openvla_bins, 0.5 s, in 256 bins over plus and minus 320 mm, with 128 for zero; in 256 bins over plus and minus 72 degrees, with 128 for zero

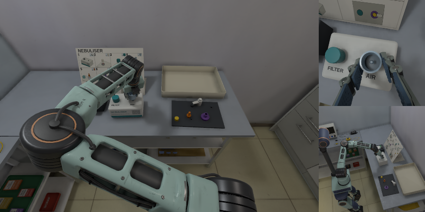R -153 -62 795, -19 30 93, 90 -34 29, 41. Head 1 49. Camera 690, 0 -66 -75

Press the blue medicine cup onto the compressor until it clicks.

128 128 128 128 128 128 99 128 128
